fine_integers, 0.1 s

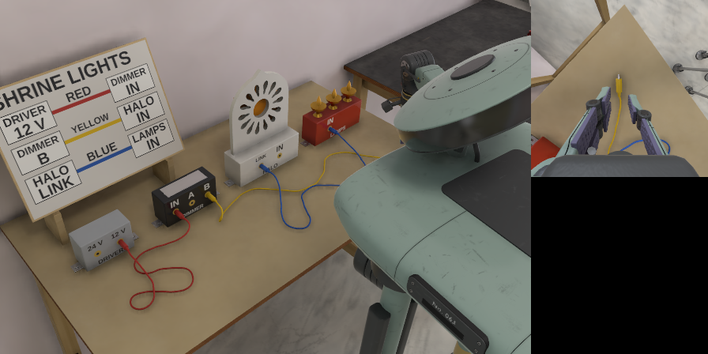R 640 -485 64, -5 -7 -100, -83 56 0, 28. Base. Camera -246 599 1040, 64 -43 -64, -55 -83 0
64021,-48496,6420,14358,-27110,576,2801,0,0,0

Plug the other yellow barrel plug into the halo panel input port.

63966,-48580,5820,14376,-27097,597,2801,-2,-6,0
